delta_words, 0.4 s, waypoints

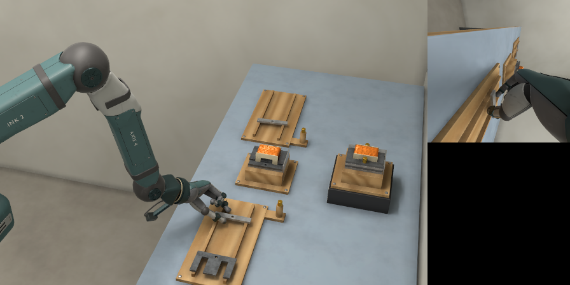R 23 1052 1200, 74 63 -23, 29 0 96, 16, tips 15 25 125, 15 68 126, 6 43 75. Base. Camera 1082, 0 57 82, 100 0 0

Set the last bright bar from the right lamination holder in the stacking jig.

R down 4 tipaway 0 close 6t500507500i500494500m500500500 B500500500
